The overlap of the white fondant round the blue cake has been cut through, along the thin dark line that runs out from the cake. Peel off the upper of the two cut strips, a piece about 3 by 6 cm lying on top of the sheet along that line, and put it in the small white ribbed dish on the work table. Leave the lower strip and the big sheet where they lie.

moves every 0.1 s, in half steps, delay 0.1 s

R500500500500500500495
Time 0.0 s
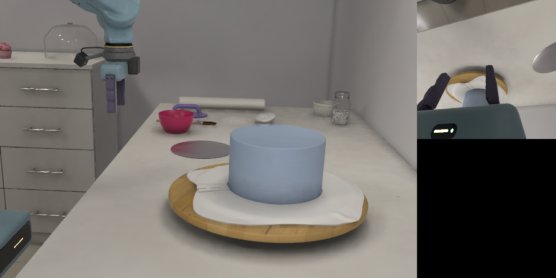C516 R454558522500600501505499600072e397477473

R510502490500508500500
R525506475500520500490
R536508464500530500500
R542510458500536500493
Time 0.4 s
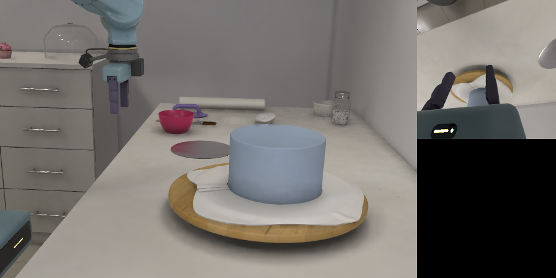C516 R459559518500600501519499598060e399477473

R544510456502538498500
R546510454502540498493
R546510456500540498500
R546514456500538500493
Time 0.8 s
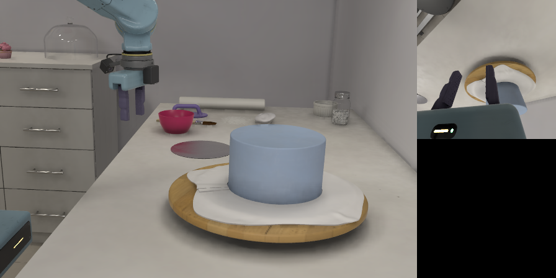C516 R469562508501600501546498589047e403478472

R546514456500538500500
R546514456500538498493
R544514456500538498500
R544516456502538500494
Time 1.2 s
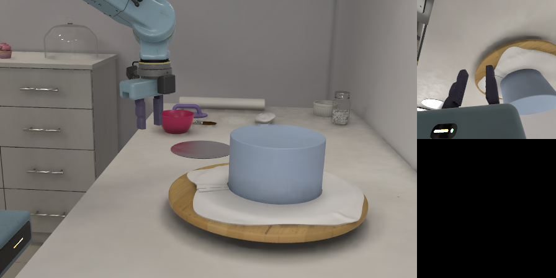C516 R479565499502600501570498572034e409480471

R544518456502538500500
R544518458500538498500
R544520458500538498500
R544522460500538498500
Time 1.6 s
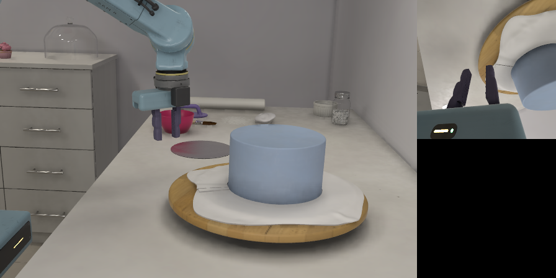C516 R489569489503600501587497549028e416483470

R542526460500538498500
R542528462500538498500
R538534466500528500500
R533538474500516500500
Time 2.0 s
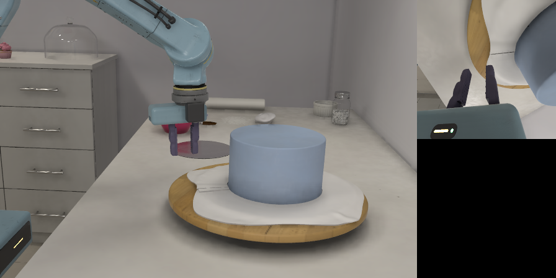C516 R498575481503600501597497524028e424488470

R523534483
R514524491
R506514498
hold
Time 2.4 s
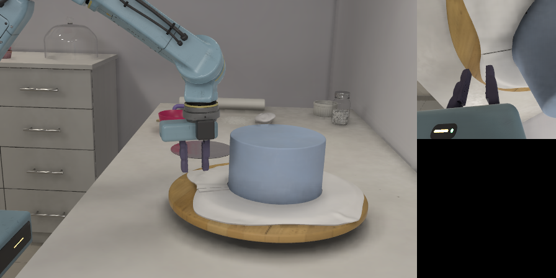C516 R501581479503600500598497521028e429491470

hold
R500502500
R508514500
R516528497500502500500
R518538497
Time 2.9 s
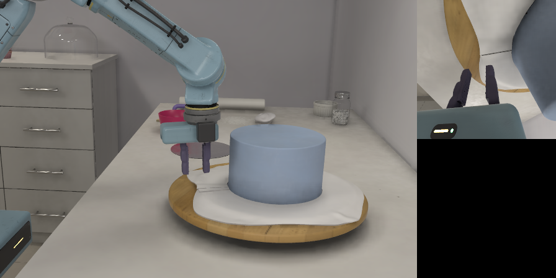C516 R503583479503600500598497522028e431492470

R516536497
R510530500
R504522500
R500514500
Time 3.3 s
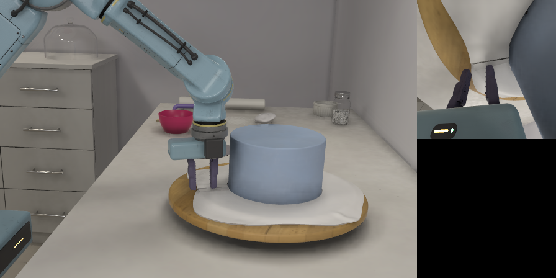C516 R505590478503600500598497521028e435496471

R500510500
hold
hold
R500508500500500500493
R500504500500500500486
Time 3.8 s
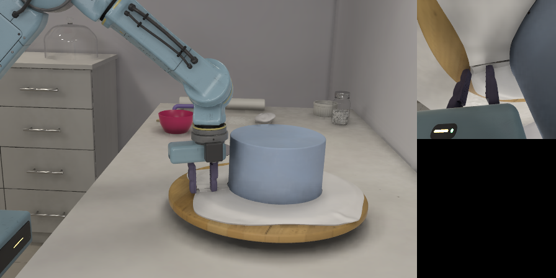C516 R505590478504600501598496521028e435496471

hold
hold
hold
R500504500500500502494
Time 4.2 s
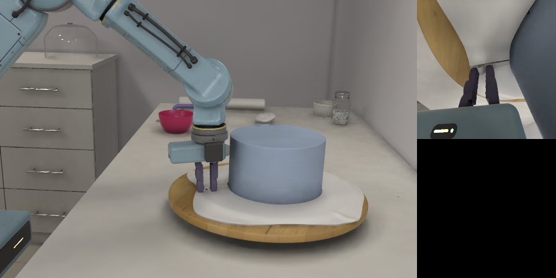C516 R505590478504600501598496521015e435496471

hold
hold
hold
R500504500500500500493
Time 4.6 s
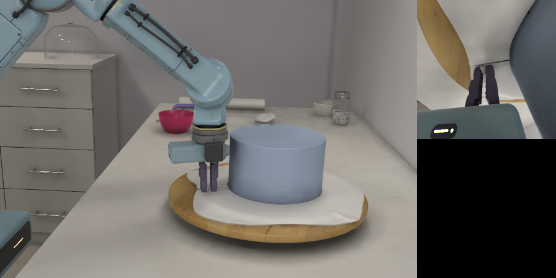C516 R505590478503600501598497521007e435496471

hold
hold
hold
hold
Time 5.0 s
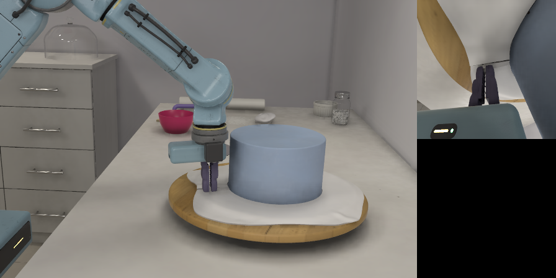C516 R505590478503600501598497521003e435496471

R498500500
R498494500
R500482500
R500468500
R498454500500506500500
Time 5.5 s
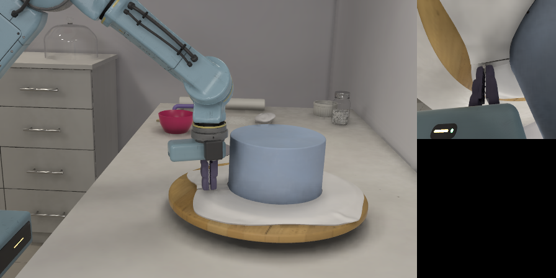C516 R505588478503600501598497521003e434494470

R496442500500514500500
R492436498500522500500
R488436497500526500500
R484434497500528500500
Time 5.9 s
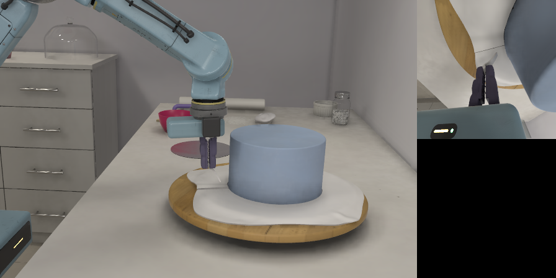C516 R504575478503600500600497509003e427490471

R482436497500530500500
R482448497500526500500
R484460497500520500500
R490478498
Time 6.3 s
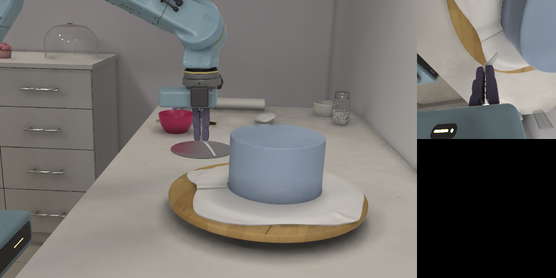C516 R500563477503600500599497489003e420486471

R496494498500504500500
hold
hold
hold
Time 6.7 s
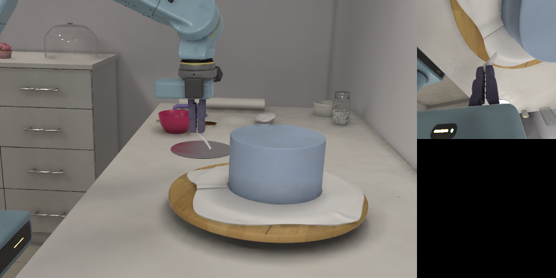C516 R499561477503600500599497486003e420485471

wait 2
B500503500
B500508500
B500513500
B500518500
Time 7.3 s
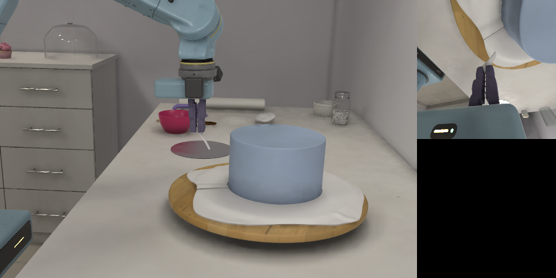C516 R499561479503600500599497486003e420485474

B500522500
B501527500
B501532500
B500536500
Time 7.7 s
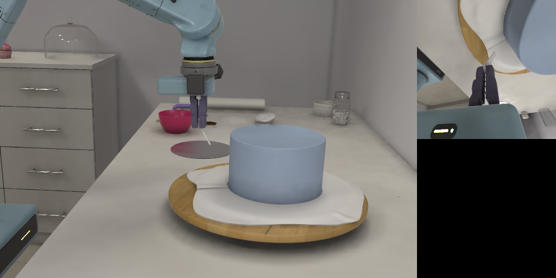C516 R500561489503600500599497486003e421485486

B500540501
B500544501
B500548500
B501551500
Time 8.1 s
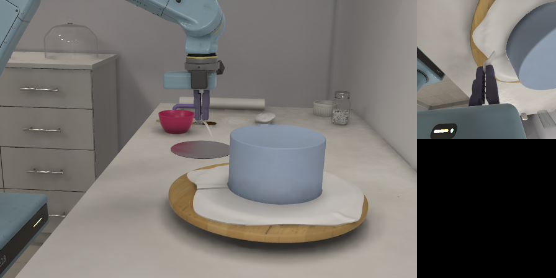C516 R501561508503600500599497486003e422485504

B501555500
B500558500
B501560500
B501564500
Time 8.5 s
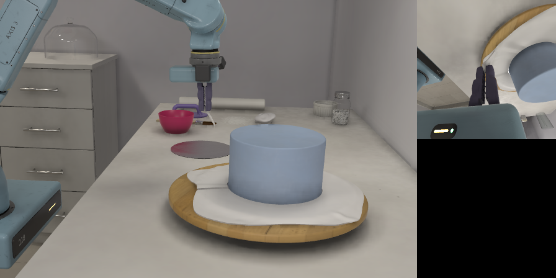C516 R503561532503600500599497486003e424485529

B500566501
B501568501
B501570500
B501570500
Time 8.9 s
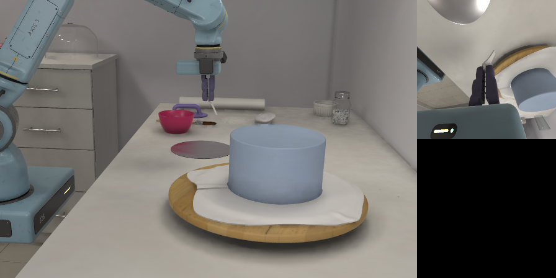C516 R505561561503600500599497486003e426485559

B501570500
B500571501
B501572501
B502573500
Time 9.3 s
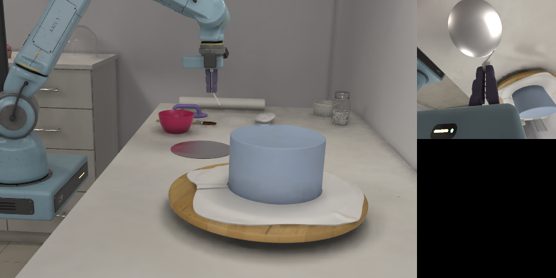C516 R507561593503600500599497486003e428485590

B501573500
B500571500
B501570500
B501569500
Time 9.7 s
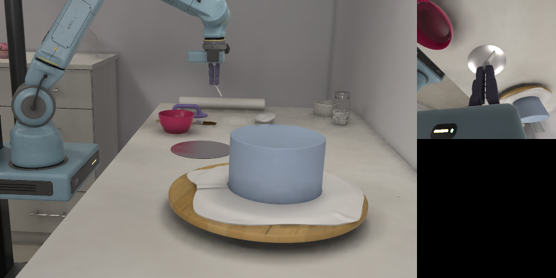C516 R509561624503600500599497486003e430485622

B501567501
B501566501
B501564500
B501561500
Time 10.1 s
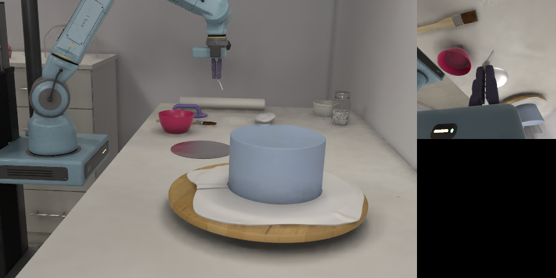C516 R511561654503600500599497487003e433485651

R502500498 B501558500
B501555501
B500551501
B500548500
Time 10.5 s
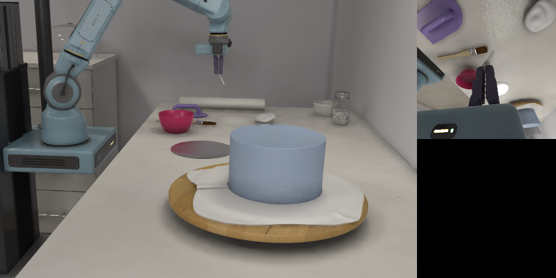C516 R513561679503600500599497487003e434485675

B501545500
B501541500
B501537500
B501532500
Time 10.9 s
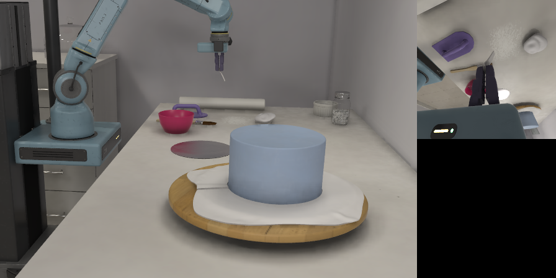C516 R515561698503600500599497487003e436485693

B500527500
B500522500
B500515500
hold
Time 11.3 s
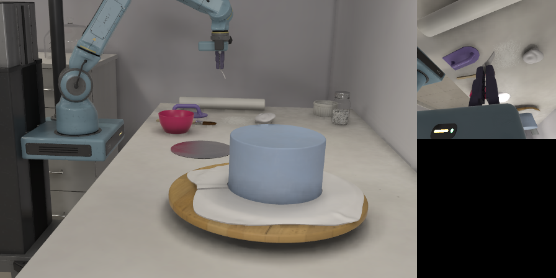C516 R515561709503600500599497487003e436485703

hold
hold
hold
hold
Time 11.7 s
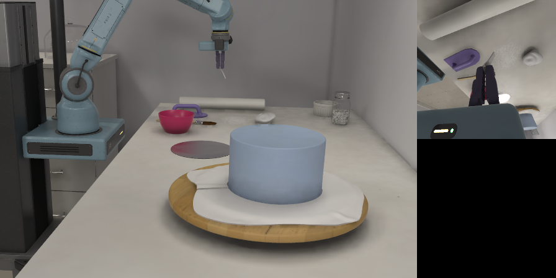C516 R515561709503600500599497487003e436485703

R520502499504506496500
R540506500510514492500
R558510499513522487500
R568508501517526481500
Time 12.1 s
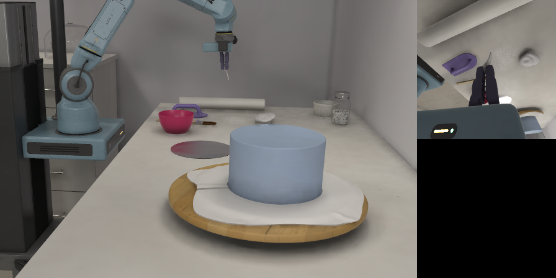C516 R523562709509599505597493477003e440488702

R576510500517528481500
R576512498517528481500
R576512500519528481500
R576510498519530479500
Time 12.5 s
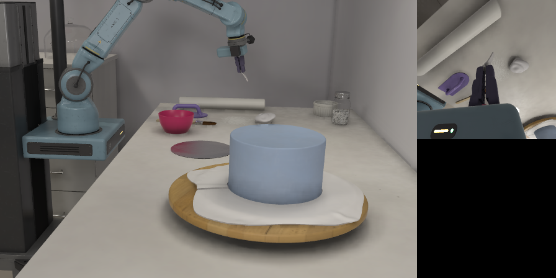C516 R539564709524596515589485456003e449493701

R576510498517528481500
R576510500517528481500
R576512498517528481500
R576512498519528479500
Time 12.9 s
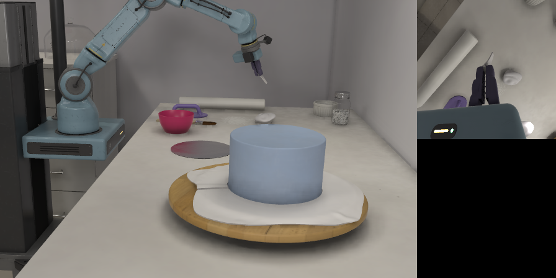C516 R556567709540590520575481436003e457500701

R576512498519528479500
R576512500517530481500
R576512500517530481500
R574514500517528479500
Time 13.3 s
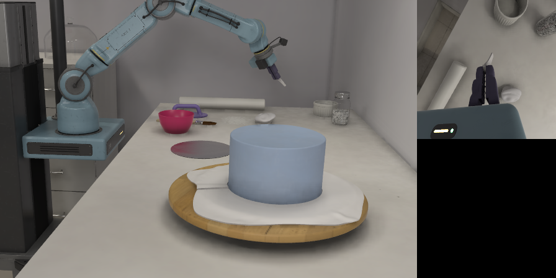C516 R572569709555581521557482420003e465508701

R574514498517528479500
R574514500517528481500
R574516500519528481500
R574518500519528481500
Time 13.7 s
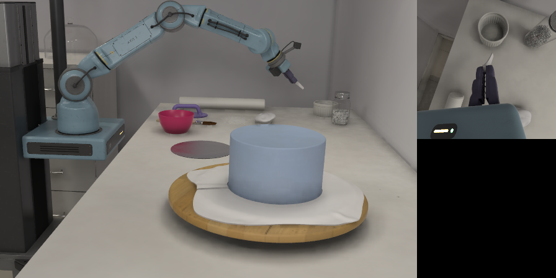C516 R588573709570570518537487408003e473519702

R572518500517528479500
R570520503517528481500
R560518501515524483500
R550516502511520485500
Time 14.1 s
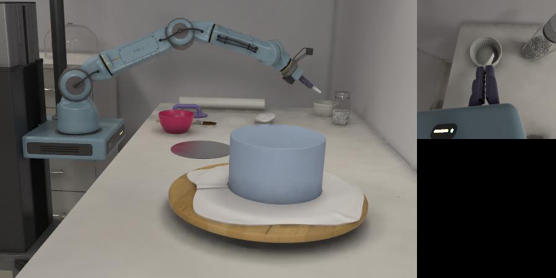C516 R602577708580558511517496401003e481535705

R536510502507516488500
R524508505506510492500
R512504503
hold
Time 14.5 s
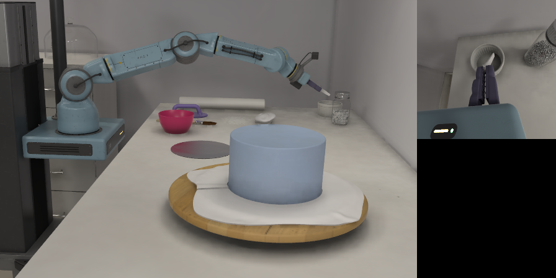C516 R608579709584553507509500400003e484544707

hold
hold
R506500498502502492500
R514498497503502482500
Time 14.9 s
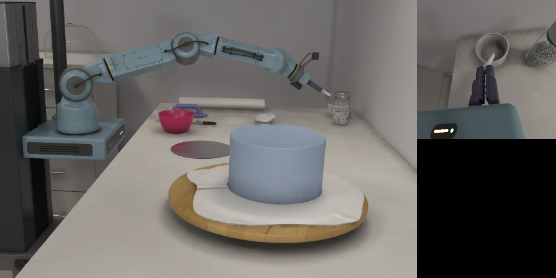C516 R609579709586551507508500400003e484544706

R518500499503500476500
R518500501501500476500
R518500501501500476500
R518502501501500478500
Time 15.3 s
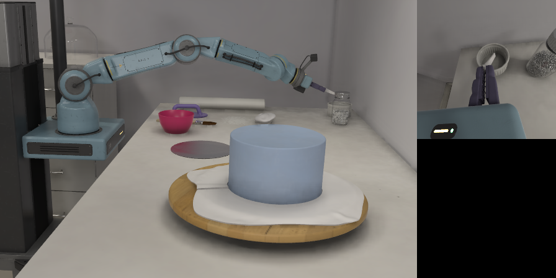C516 R613579709593535507508499400003e485545701

R516500499503502478500
R516498501503500478500
R516496499503500480500e510538465
R516496499501500480500e509542478
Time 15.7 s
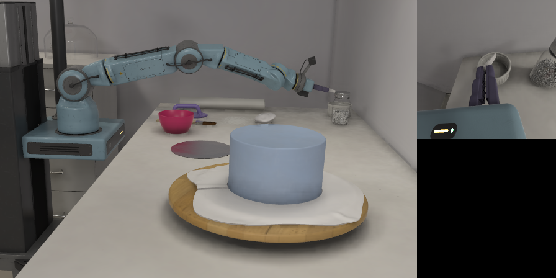C516 R616579708598520507507500400003e487552692

R510498502501500482500
hold
R502500500
hold
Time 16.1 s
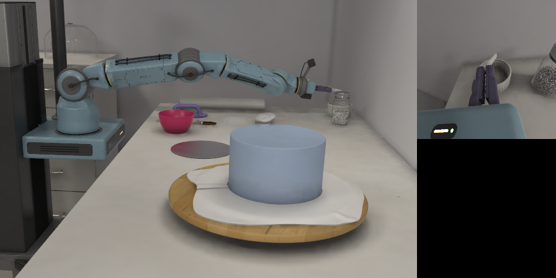C516 R617578708599512507507500400003e488557689

hold
hold
hold
R512514497
R520530497
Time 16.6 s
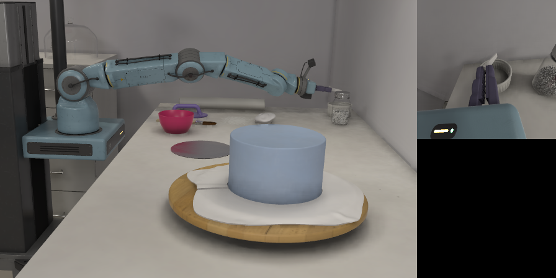C516 R618579707599512507507500400003e489560691

R518540501
R508532500
R502524500
R500516498
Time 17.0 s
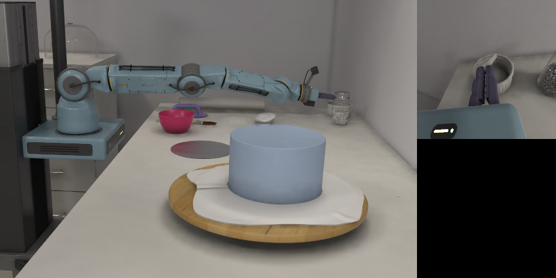C516 R621586707599512507507500400003e489572695

R500508500500502500500
hold
hold
hold
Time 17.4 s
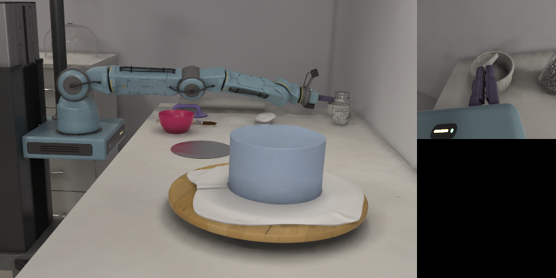C516 R621587708599512506506500400003e489573696

hold
hold
R500500500500500500510
hold
hold
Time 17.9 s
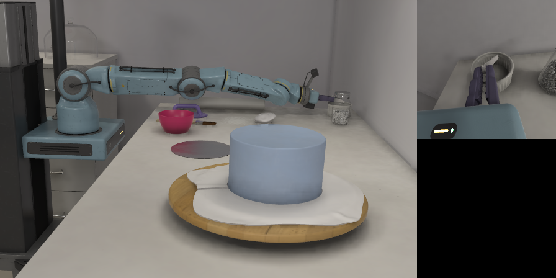C516 R621587707599512506506500400013e489573696

hold
R500498500
R498494500500500502500
R494486500500500508506
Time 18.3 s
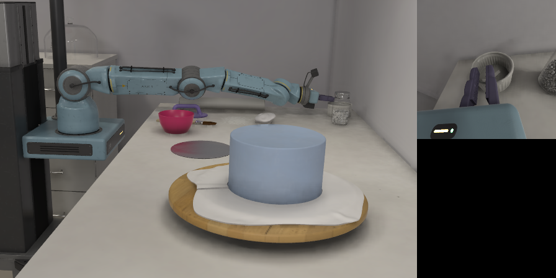C516 R621587708599513506506500400013e489572696

R490478498499500514500
R488474499499500516515
R484470497499500518500
R482470497499502518500
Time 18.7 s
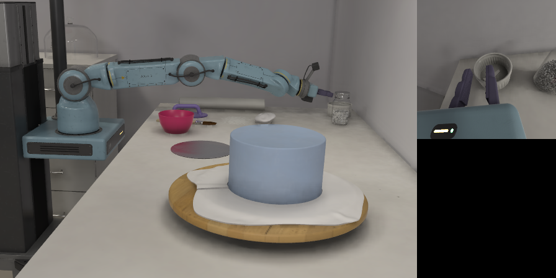C516 R618582708597524507507500400029e488558698

R482468495499502516500
R478466495499500520509
R466456494499500528500
R456450496498502532505
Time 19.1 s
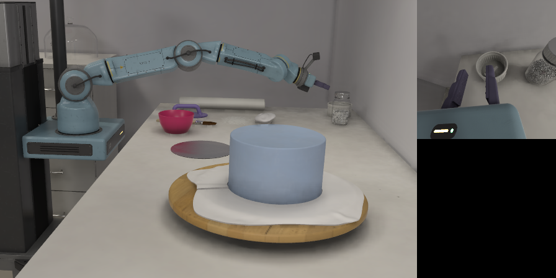C516 R613574707592539507507500400038e485547705

R452452494498502534500
R456460496497502530500
R464470498497502524500
R476482499499500516500
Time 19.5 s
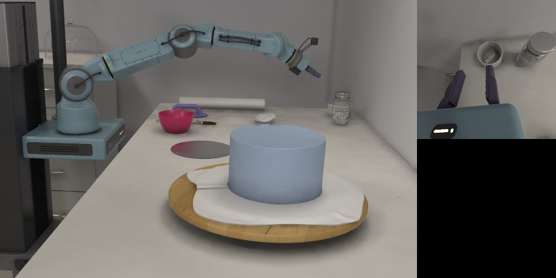C516 R604565706581558505506500400040e481536709

R490494498
hold
hold
hold
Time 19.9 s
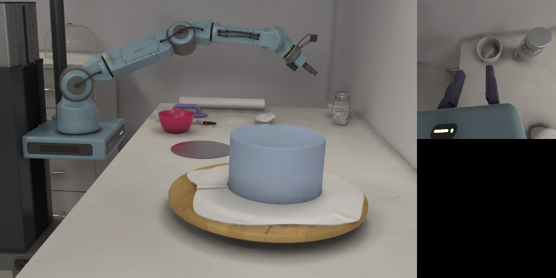C516 R602564706580560505506500400040e480535709

hold
hold
hold
hold
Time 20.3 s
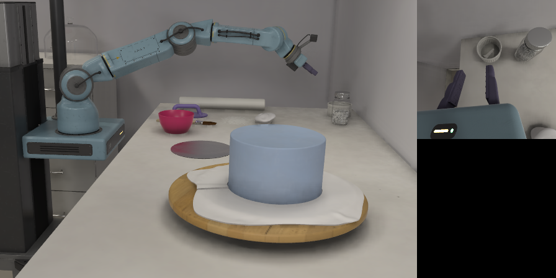C516 R602564706580560505506500400040e480535709

hold
hold
hold
hold
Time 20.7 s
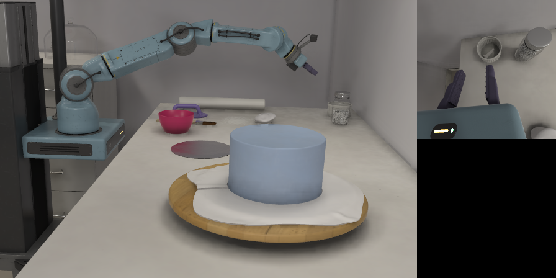C516 R602564706580560505506500400040e480535709

done
